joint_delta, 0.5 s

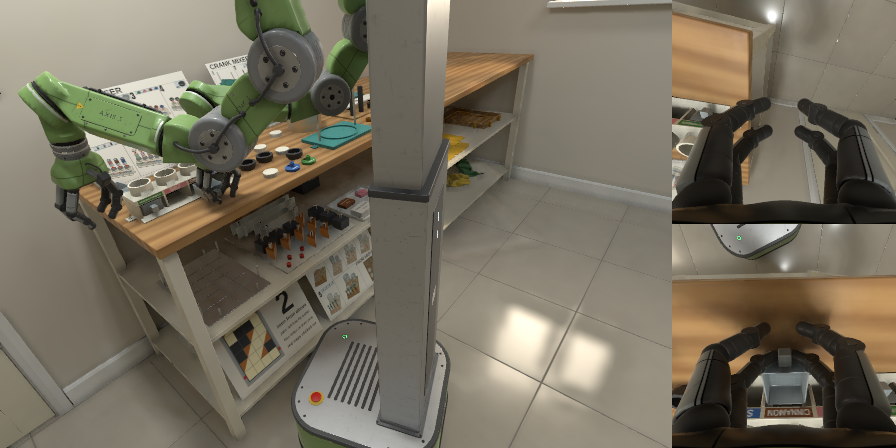R joints -34 -16 42 75 135 121 102, 403 3 874, 8 -2 -100, 34 94 1, 27, tips 18 -22 147, 18 21 147, -18 14 145, -18 -13 145. L joints 14 -16 53 75 49 -125 -69, 503 282 958, 21 -4 -98, 18 98 0, 29, tips 18 22 147, 18 -23 147, -18 -21 146, -18 21 146. Torso joints 813. Base. Camera -270 740 1333, 36 -77 -53, -93 -36 -9

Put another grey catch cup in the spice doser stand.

R493492507507495511501501i500501501m500485494r500514494 L500500500500500500500499t501500500i500500500m500500500r500501500 B500500500
